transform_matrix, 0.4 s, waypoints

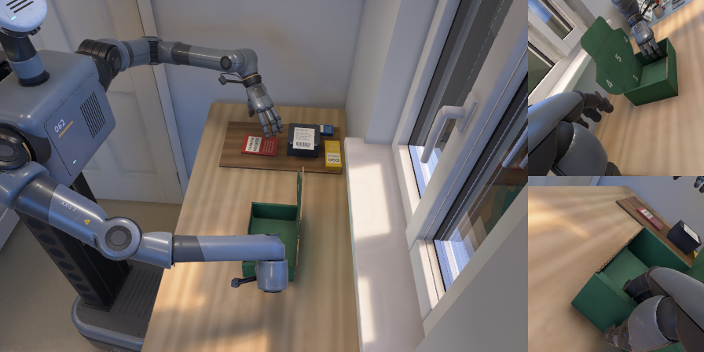R 631 -104 856, -2 -1 -100, -26 97 -1, 13, tips 16 45 123, 26 75 124, 6 73 123, -15 71 120. L 507 361 1014, 12 -6 -99, -67 73 -13, 96, tips 17 26 115, 30 -118 115, 6 -120 116, -19 -119 114. Base. Camera 765 -642 1896, -16 65 -74, 97 24 0
right matrix: -0.967 -0.256 -0.015 0.631 -0.255 0.967 -0.013 -0.104 0.018 -0.008 -1.000 0.856; gripper: 0.013; thumb: 0.016 0.045 0.123; index: 0.026 0.075 0.124; middle: 0.006 0.073 0.123; ring: -0.015 0.071 0.120
left matrix: -0.736 -0.666 0.122 0.507 -0.676 0.734 -0.063 0.361 -0.048 -0.129 -0.991 1.014; gripper: 0.096; thumb: 0.017 0.026 0.115; index: 0.030 -0.118 0.115; middle: 0.006 -0.120 0.116; ring: -0.019 -0.119 0.114
base: 0.000 0.000 0.000

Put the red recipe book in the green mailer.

right matrix: -0.995 -0.100 0.005 0.631 -0.100 0.995 0.020 -0.119 -0.007 0.019 -1.000 0.945; gripper: 0.077; thumb: 0.017 0.003 0.123; index: 0.029 0.102 0.124; middle: 0.006 0.101 0.124; ring: -0.017 0.098 0.121
left matrix: -0.970 -0.241 0.022 0.482 -0.241 0.970 -0.020 0.432 -0.017 -0.025 -1.000 1.062; thumb: 0.017 0.027 0.115; index: 0.030 -0.116 0.116; middle: 0.006 -0.118 0.117
